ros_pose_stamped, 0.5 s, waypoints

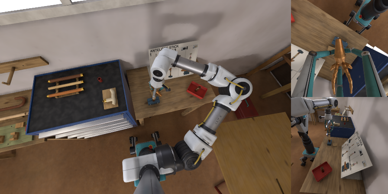R 477 -140 997, 0 0 -100, -5 100 0, 19, tips 0 -14 199, 16 9 199, -13 9 199. Base. Camera 186 -17 1712, 35 -6 -93, -18 -98 0
pose: {position: {x: 0.4772, y: -0.1395, z: 0.9967}, orientation: {x: 0.026, y: -1.000, z: 0.000, w: 0.002}}
gripper: {position: 0.0195}
thumb: {thumb_x: 0.0000, thumb_y: -0.0144, thumb_z: 0.1989}
index: {index_x: 0.0160, index_y: 0.0087, index_z: 0.1993}
middle: {middle_x: -0.0131, middle_y: 0.0087, middle_z: 0.1988}
base: {forward: 0.0000, left: 0.0000, turn_left: 0.000}

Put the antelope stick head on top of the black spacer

pose: {position: {x: 0.4774, y: -0.1394, z: 0.9979}, orientation: {x: 0.027, y: -1.000, z: -0.001, w: 0.000}}
gripper: {position: 0.0215}
thumb: {thumb_x: 0.0000, thumb_y: -0.0156, thumb_z: 0.1989}
index: {index_x: 0.0169, index_y: 0.0089, index_z: 0.1993}
middle: {middle_x: -0.0145, middle_y: 0.0095, middle_z: 0.1989}
base: {forward: 0.0001, left: 0.0001, turn_left: 0.000}
